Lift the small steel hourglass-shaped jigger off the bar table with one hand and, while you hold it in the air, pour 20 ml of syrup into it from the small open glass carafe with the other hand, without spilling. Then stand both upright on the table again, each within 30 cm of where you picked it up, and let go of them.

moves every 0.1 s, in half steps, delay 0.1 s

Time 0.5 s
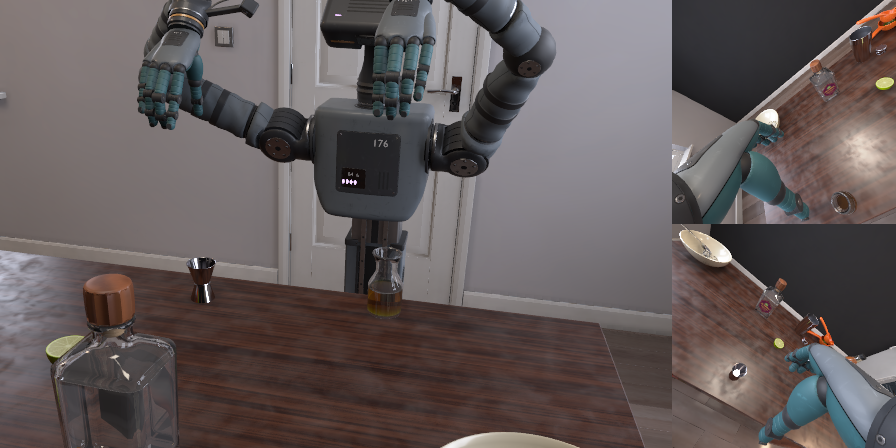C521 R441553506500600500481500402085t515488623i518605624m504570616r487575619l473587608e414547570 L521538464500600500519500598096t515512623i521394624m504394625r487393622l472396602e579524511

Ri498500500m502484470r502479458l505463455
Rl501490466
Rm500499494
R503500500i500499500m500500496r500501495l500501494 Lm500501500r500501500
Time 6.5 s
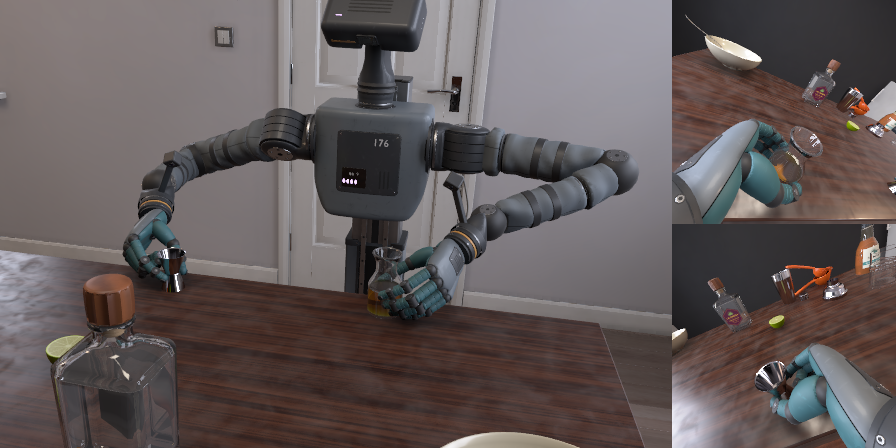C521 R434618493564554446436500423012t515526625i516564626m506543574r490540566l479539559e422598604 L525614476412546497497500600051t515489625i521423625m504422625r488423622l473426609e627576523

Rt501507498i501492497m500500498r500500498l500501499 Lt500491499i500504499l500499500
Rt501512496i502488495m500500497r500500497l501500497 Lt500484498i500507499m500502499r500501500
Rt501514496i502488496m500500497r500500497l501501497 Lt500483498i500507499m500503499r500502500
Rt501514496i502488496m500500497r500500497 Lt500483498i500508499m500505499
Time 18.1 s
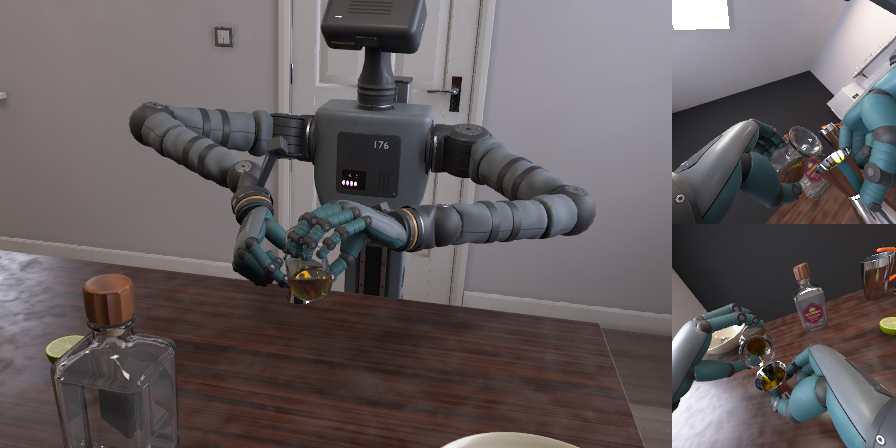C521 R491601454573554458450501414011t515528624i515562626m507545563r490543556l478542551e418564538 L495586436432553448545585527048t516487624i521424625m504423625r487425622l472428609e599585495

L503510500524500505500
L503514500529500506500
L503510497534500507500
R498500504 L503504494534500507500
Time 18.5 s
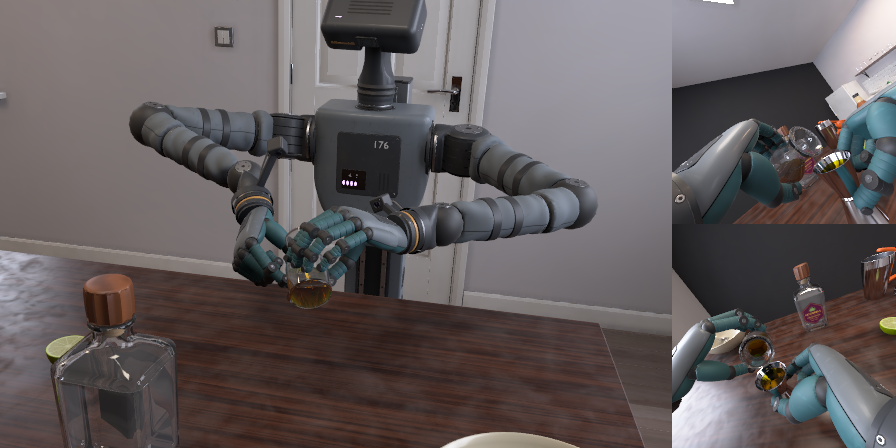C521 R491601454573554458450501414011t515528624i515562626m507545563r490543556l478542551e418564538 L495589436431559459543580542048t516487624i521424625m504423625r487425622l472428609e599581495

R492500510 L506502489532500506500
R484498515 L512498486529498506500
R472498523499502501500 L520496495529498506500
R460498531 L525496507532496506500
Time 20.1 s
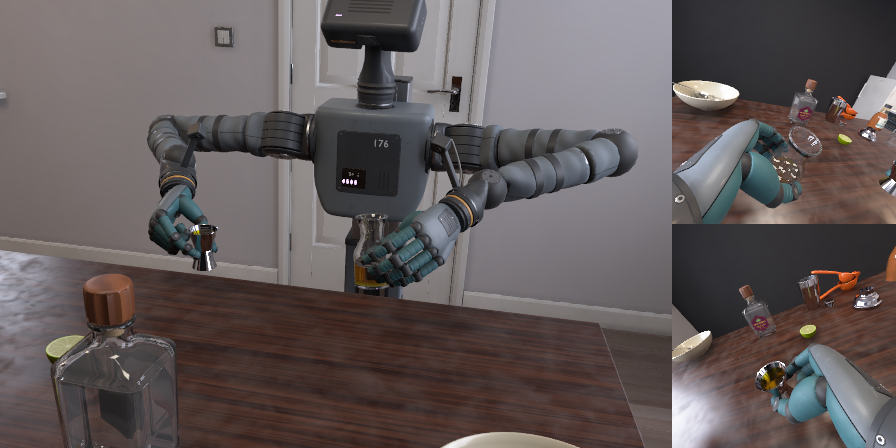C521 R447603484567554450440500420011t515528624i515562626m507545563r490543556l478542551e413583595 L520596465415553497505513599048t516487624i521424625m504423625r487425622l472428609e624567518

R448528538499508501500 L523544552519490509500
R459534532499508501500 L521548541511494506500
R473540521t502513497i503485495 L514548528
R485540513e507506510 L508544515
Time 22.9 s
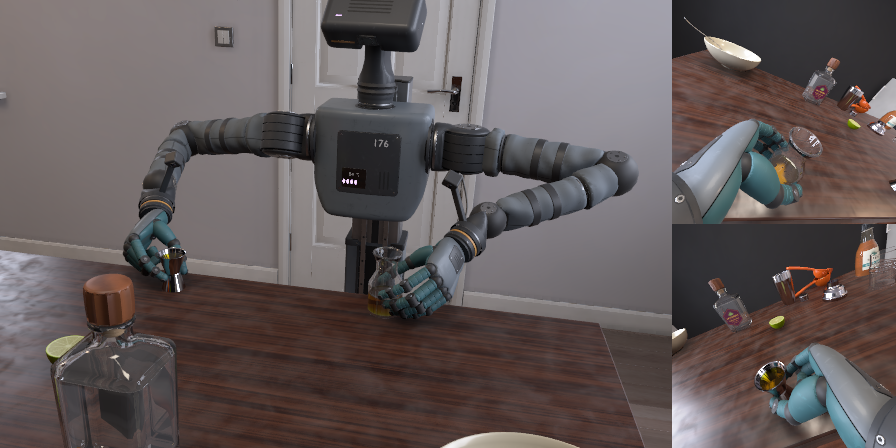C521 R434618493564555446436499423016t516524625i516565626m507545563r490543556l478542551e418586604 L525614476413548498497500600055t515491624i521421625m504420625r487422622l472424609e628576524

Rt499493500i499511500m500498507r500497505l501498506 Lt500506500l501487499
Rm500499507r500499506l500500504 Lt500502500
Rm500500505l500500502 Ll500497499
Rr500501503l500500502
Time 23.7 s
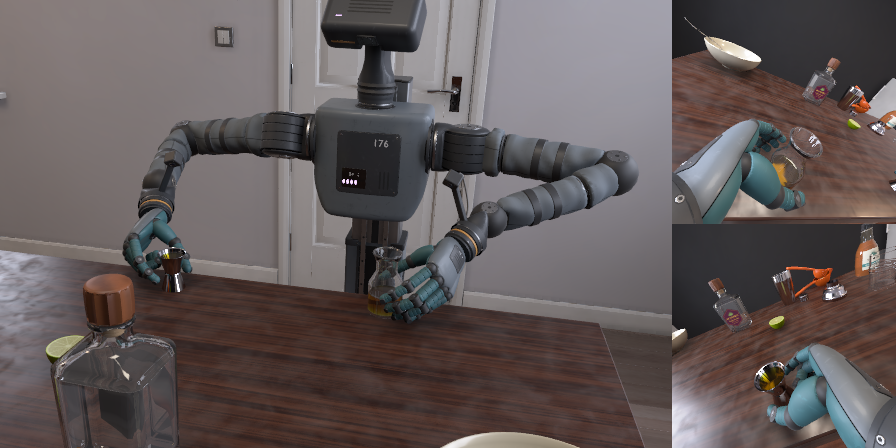C521 R434617493564555446436499423036t515512625i515582626m507544574r490541565l478540558e419586605 L526613476413548497497500600085t515503625i521403626m504403626r487403622l472404607e629576526

R479474522 L537476502l500496498
R475466526l501499501 L542468502
R472460525 L544462504
R473456524 L544456504
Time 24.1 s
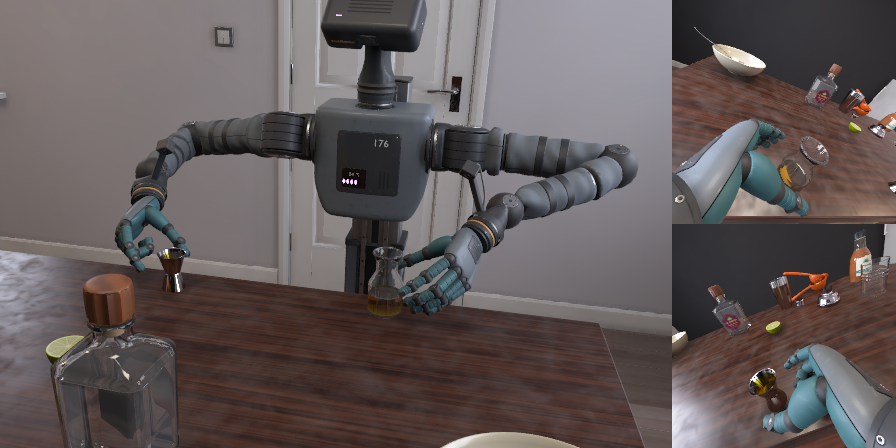C521 R428611498564555446436499423051t515502625i515592626m507544574r490540566l479539559e422588610 L534607476413548497497500600095t515508624i521399625m504398625r487398622l472399604e633576538

R476452521e508512506 L541452503
R481452520 L535452503
R484456515 L527456503
R490464509 L518464502
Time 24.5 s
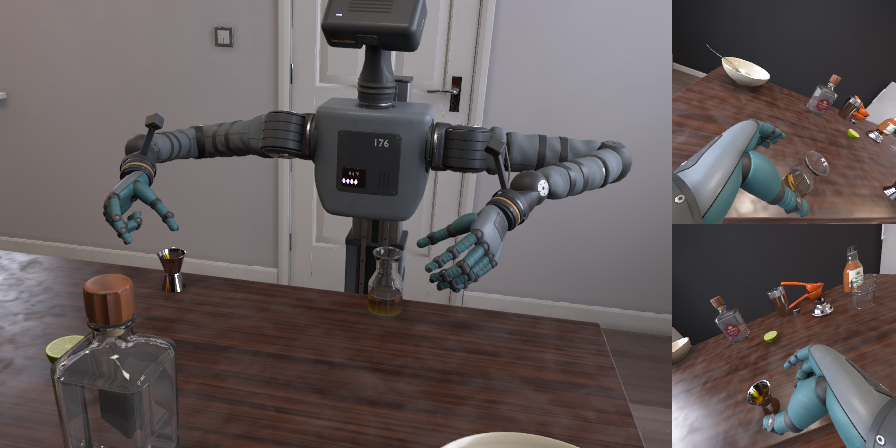C521 R423600502563555446436499423051t515502625i515592626m507544574r490540566l479539560e423589611 L543597477413549497497500600095t515508624i521399625m504398625r487398622l472399604e634577548

R494472508 L513472502
R497482506 L506482503
L503492503499500501500
hold
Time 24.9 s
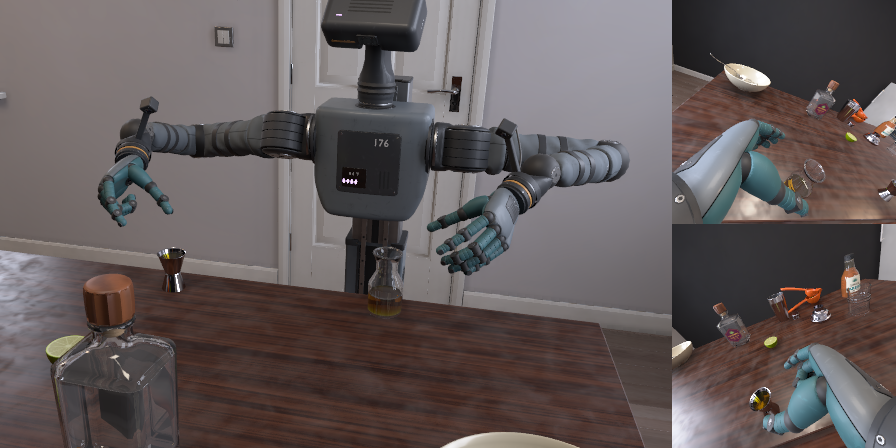C521 R422595504564555446436499423051t515502625i515592626m507544574r490540566l479539560e423589611 L545592477413549497497500600095t515508624i521399625m504398625r487398622l472399604e634577549

hold
hold
hold
hold
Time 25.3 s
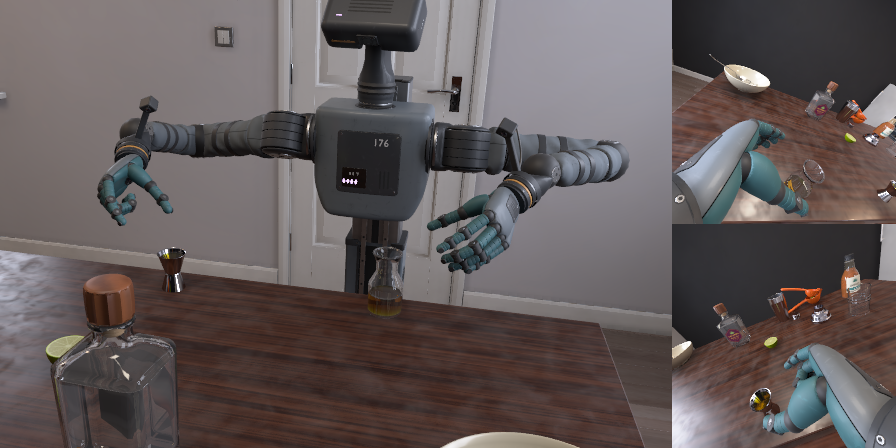C521 R422595503564555446436499423051t515502625i515592626m507544574r490540566l479539560e423589611 L545592477412548497497501600095t515508624i521399625m504398625r487398622l472399604e634577549

hold
hold
hold
hold
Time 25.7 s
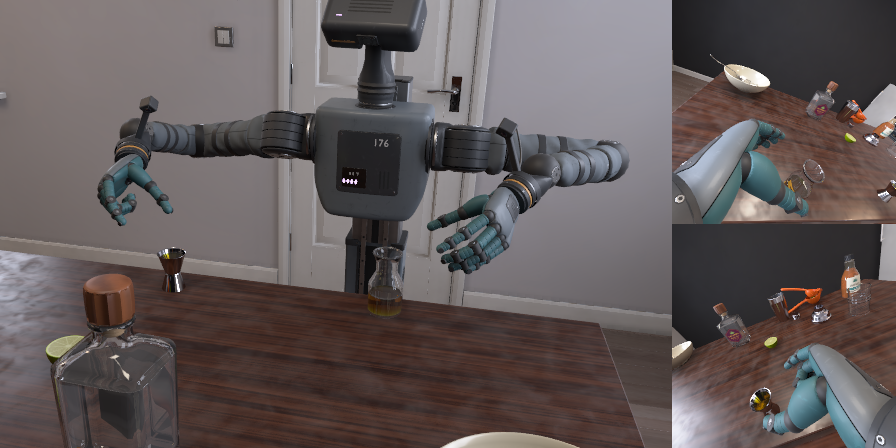C521 R422595503564555446436499423051t515502625i515592626m507544574r490540566l479539560e423589611 L545592477412548497497501600095t515508624i521399625m504398625r487398622l472399604e634577549

hold
hold
hold
hold
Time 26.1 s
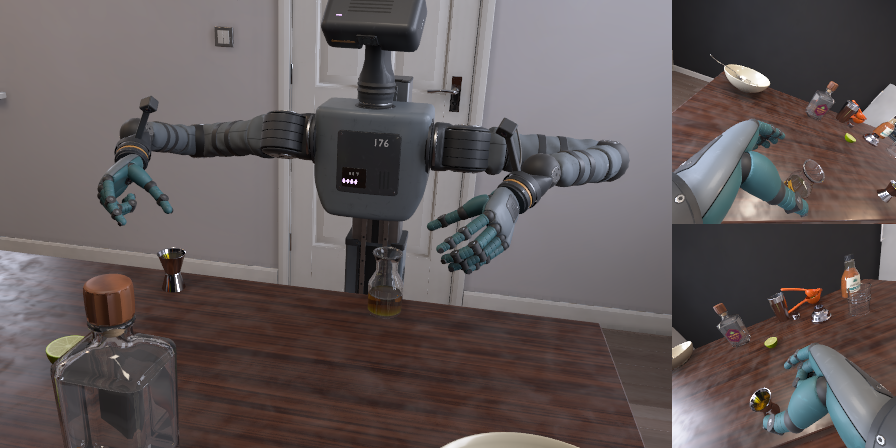C521 R422595503564555446436499423051t515502625i515592626m507544574r490540566l479539560e423589611 L545592477412548497497501600095t515508624i521399625m504398625r487398622l472399604e634577549

hold
hold
hold
hold
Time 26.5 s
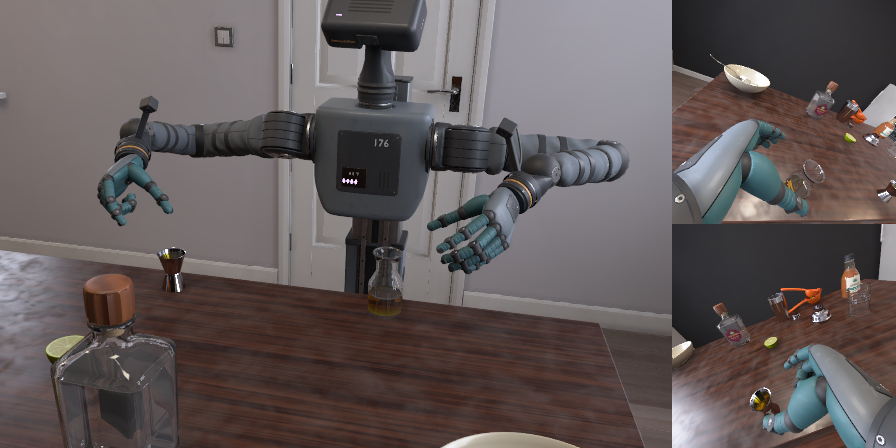C521 R422595503564555446436499423051t515502625i515592626m507544574r490540566l479539560e423589611 L545592477412548497497501600095t515508624i521399625m504398625r487398622l472399604e634577549

done
